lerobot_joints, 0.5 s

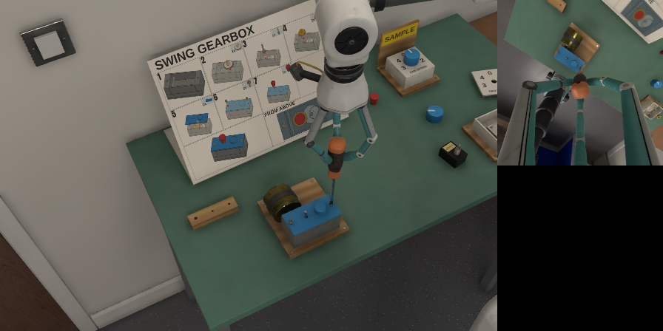R joints 100 26 -95 96 -82 89 -25, 471 -7 243, -1 -1 -100, 7 -100 1, 25, tips 0 -21 198, 18 11 198, -12 7 197. Torso joints 449. Base. Camera -60 374 1055, 57 -22 -79, -44 -89 -7
{"j1.pos": 99.8, "j2.pos": 26.3, "j3.pos": -95.5, "j4.pos": 96.2, "j5.pos": -81.7, "j6.pos": 88.9, "j7.pos": -24.5, "grip.pos": 14, "thumb_x.pos": 0.0, "thumb_y.pos": -21.3, "thumb_z.pos": 198.3, "index_x.pos": 18.2, "index_y.pos": 10.8, "index_z.pos": 198.4, "middle_x.pos": -11.5, "middle_y.pos": 7.1, "middle_z.pos": 197.1, "t1.pos": 448.6, "forward.pos": 0.0, "left.pos": 0.0, "turn_left.pos": 0.0}

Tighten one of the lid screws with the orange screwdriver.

{"j1.pos": 102.2, "j2.pos": 25.8, "j3.pos": -99.0, "j4.pos": 95.6, "j5.pos": -78.9, "j6.pos": 85.2, "j7.pos": 50.8, "grip.pos": 6, "thumb_x.pos": 2.0, "thumb_y.pos": 5.0, "thumb_z.pos": 189.2, "index_x.pos": -14.8, "index_y.pos": -17.2, "index_z.pos": 179.4, "middle_x.pos": 7.7, "middle_y.pos": -5.6, "middle_z.pos": 188.1, "t1.pos": 449.0, "forward.pos": 0.0, "left.pos": 0.1, "turn_left.pos": 0.0}
